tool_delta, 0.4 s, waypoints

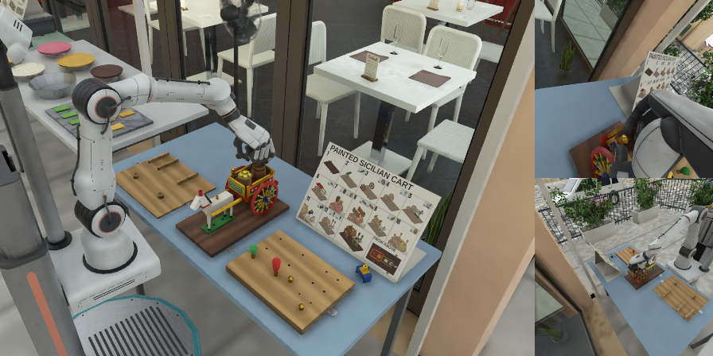R -19 905 1342, -3 100 0, 97 3 -26, 12, tips 24 42 154, 25 90 157, 9 61 100, -14 57 87, -31 56 78. Base. Camera 1048, 2 59 81, 100 -3 0

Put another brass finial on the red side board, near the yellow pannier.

R492505472500500499501t500500500i500499500m500501505r500500504l501499506
